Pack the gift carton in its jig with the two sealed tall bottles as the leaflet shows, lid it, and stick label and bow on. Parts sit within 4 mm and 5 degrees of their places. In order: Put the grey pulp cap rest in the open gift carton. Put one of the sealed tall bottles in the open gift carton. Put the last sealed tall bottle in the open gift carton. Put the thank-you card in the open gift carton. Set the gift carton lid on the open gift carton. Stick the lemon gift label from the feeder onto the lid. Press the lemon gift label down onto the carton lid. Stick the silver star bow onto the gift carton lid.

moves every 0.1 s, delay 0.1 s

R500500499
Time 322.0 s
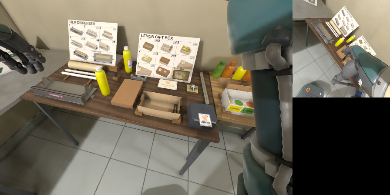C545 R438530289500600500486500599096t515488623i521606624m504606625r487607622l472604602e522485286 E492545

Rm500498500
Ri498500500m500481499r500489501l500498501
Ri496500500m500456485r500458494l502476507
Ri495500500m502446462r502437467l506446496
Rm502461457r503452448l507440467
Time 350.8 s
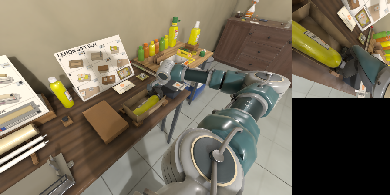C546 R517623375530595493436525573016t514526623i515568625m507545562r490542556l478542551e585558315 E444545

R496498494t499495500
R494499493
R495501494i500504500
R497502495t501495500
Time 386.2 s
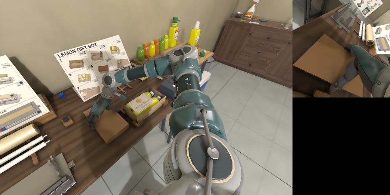C546 R445630341501600501428502430096t515473615i521621615m504621616r488621614l472612597e534552346 E444545

R501474499500501500500
R502462500500503500500
R507453503500508500500
R515452506500514500500
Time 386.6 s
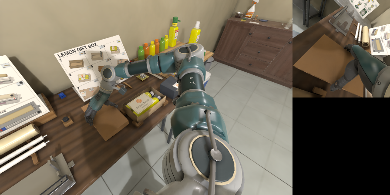C546 R447616342501600501425502434096t515473615i521621615m504621616r488621613l472612597e540549345 E444545

R526463511500522500500t498513506i500489505r501497501
R534477515500530500500
R538489517500534500500
R539496517500535500500m500494503r500498500e549518474
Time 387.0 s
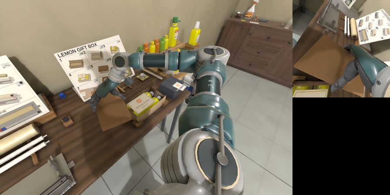C546 R459605348501600500406501467096t514473615i522621615m504621616r488621613l472612597e559551338 E444545

R538499517501535500500e544521472
R538499518501535499500t501513505r500499500e538521472
R538499517500535499500e534518472
R538499517500535500500e531517471
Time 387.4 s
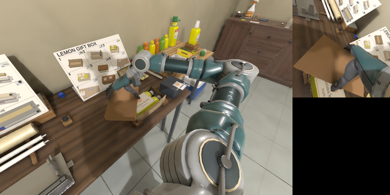C546 R475604356502600500401502517096t515473615i522621615m504621617r488621612l472612597e575558326 E444545

R539500517500534500500e527515472
R538500517500534500500e523512474
R534502515500531499500e519510478
R528505512501525499500
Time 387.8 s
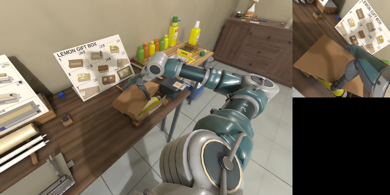C546 R490605363501600499420502560096t515474615i522621615m504621617r488621612l472612597e584564316 E444545

R517511507501516499500
R509516503500508500500
R502512500
hold
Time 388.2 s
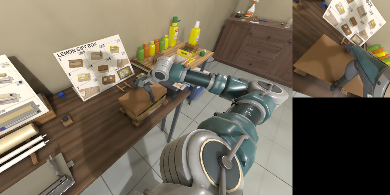C546 R495610365501600499430501572096t515474615i522621615m504621617r488621612l472612597e587564312 E444545

hold
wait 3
R499500500
hold
hold
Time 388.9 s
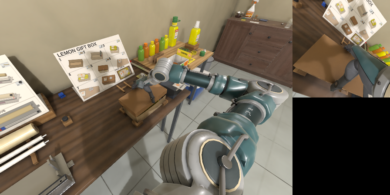C546 R495610365501600499430502572096t515474615i522621615m504621617r488621612l472612597e587564313 E444545

hold
R501504499500501500500t498512506
R503508500499501501500
R502512500
R501512499t500513505m500495501
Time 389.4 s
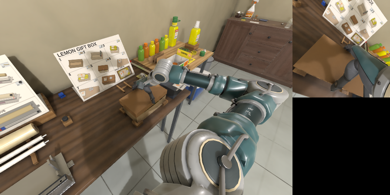C546 R496612366500600498431502572096t514473615i522621615m504621617r488621612l472612597e587564312 E444545

R500513498
R500513499
R500513499e499503500
R499512499
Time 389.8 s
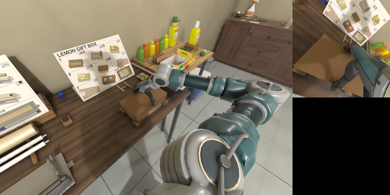C546 R496618365500600498431502572096t515474615i522621615m504621617r488621612l472612597e587564312 E444545

R500507499
hold
R500501499t500512506r500498501
hold
